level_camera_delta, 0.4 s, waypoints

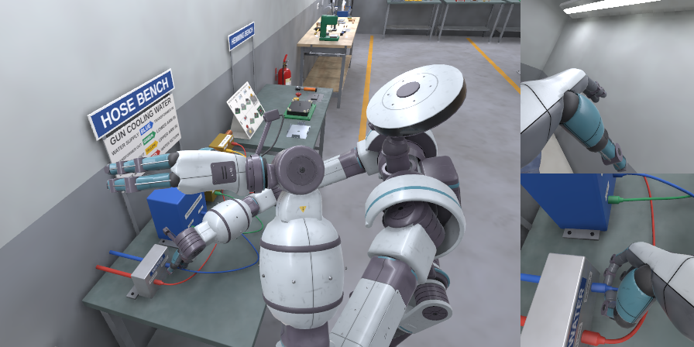R -383 1019 814, -62 75 -21, 33 50 80, 0, tips 23 47 132, 33 71 134, 9 55 79. L -200 303 460, -87 28 39, 48 41 77, 119, tips 21 14 152, 30 -130 154, 6 -130 154. Base. Camera 1058, -2 57 82, 100 4 0

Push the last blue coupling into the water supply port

R490495504500499501500t505519490i497482490m500501500 L498500501500500500500 B500500500
